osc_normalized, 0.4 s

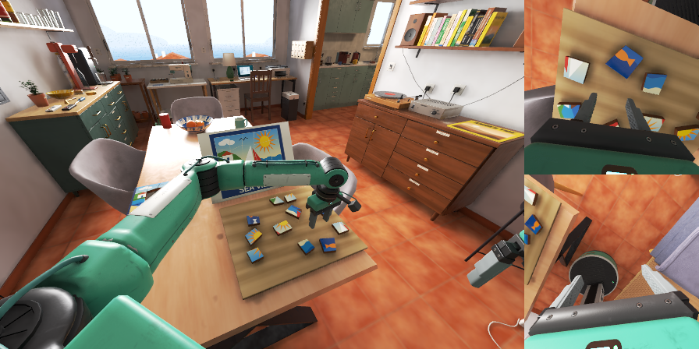R 425 -287 252, 0 0 -100, 0 -100 0, 110. L 621 37 60, -1 0 -100, -80 60 1, 55. Base. Camera 135 35 577, 74 34 -58, 41 -91 0

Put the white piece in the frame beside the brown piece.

[0.000, -0.002, -0.001, 0.000, 0.000, 0.000, -1.00, 0.215, -0.387, -0.032, -0.002, 0.007, -0.204, 0.01, 0.000, 0.000, 0.000]
